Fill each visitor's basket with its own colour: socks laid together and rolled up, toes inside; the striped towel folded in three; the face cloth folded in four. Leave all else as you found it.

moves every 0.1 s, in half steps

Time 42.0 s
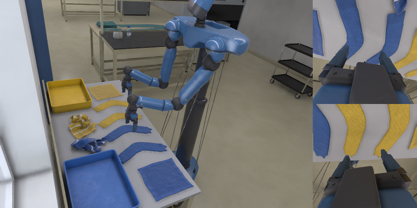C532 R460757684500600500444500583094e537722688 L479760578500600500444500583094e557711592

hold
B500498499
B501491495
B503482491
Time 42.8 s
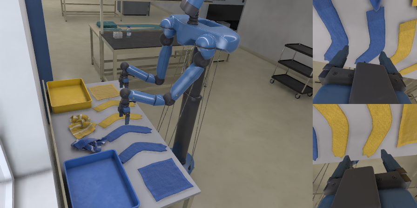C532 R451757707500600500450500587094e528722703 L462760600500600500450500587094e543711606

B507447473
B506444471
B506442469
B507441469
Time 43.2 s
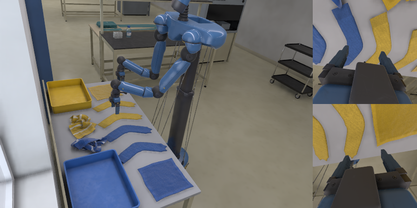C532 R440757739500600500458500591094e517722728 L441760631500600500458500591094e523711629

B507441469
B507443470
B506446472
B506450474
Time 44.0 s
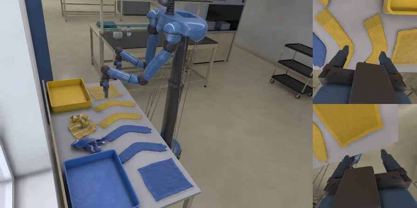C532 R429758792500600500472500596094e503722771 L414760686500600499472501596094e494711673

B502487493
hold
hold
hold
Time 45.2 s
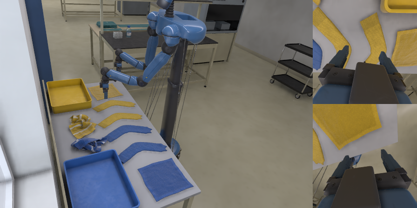C532 R429764794500600500473500596094e503727774 L414767688500600500473500596094e492716676

R498552502e502542500 L498550502e500542500
R500546502e502542500 L500546502e500542500
R502540500e500540500 L500538502e500540500
R502538500e500540500 L502536500e500540500
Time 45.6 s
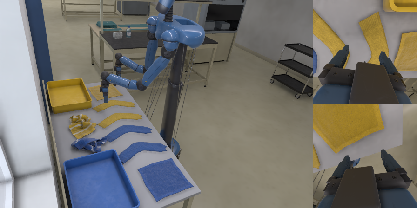C532 R429773794500600500473500596094e503736774 L413776688500600500473500596094e492725676

R500536500e498540500 L502536498e500540500
R500530500e496540502 L500532498e500540500
R500516500e496530502 L500516500e498528500
hold
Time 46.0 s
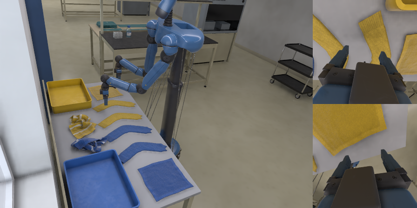C532 R429779794500600500473500596094e502744774 L414782688500600500473500596094e492733676

R500498500
hold
hold
R512500479500494500500 L496502500500504500500
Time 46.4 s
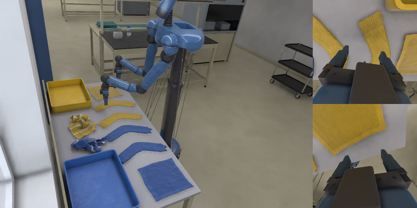C532 R429779794500600500472500596094e502744774 L414782688500600500473500596094e492733676

R523502454500486500494 L492502499500510500494
R535502430500480500500 L488500497500516500500
R542502415500474500489 L486500497500520500489
R547502409500472500500 L486500499500522500500
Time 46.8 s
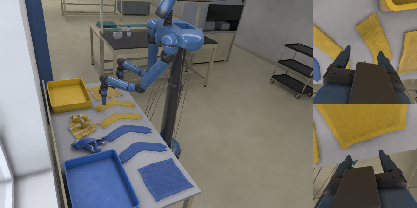C532 R437780778500600501456499590083e512744773 L411783688500600500486500599083e490732676

R546504413498472500496 L486502499500522500496
R544506417498472500500 L486504499500522500500
R542506419498472500495 L486504499500522500495
R538508423498470500500 L486504499500522502500
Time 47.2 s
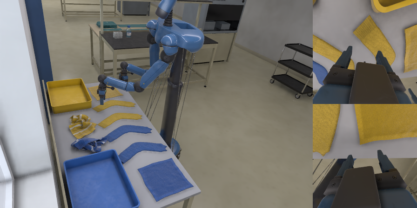C532 R445781762500600501441499580074e521743776 L408783687500600500501500600074e487730676

R538508425498470500496 L488506499500522500496
R535508428500472500500 L488506499500520500500
R535510432500472498496 L488504501500520500496
R533512436498472498500 L488506501500522500500
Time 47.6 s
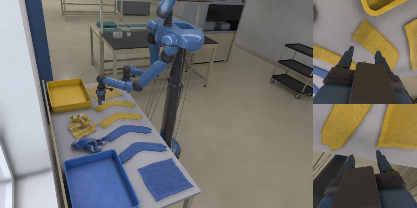C532 R454783744500600501423499563066e522743781 L405785687500600500519500598066e484728677

R528512440498472500495 L488508499500522500495
R526512444498472500500 L488508499500522500500
R526512446498470500496 L490508501500522502496
R526514452498470500500 L492510501500522500500
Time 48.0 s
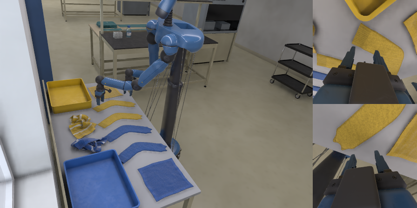C532 R460786732500600500411499545057e519743784 L403787687500600500535500594057e482726677

R523514456500472498496 L490510499500522500496
R521514459500472498500 L490508499500522500500
R519514461498472500496 L490510499500520500496
R516516467498474500500 L490512501502520500500
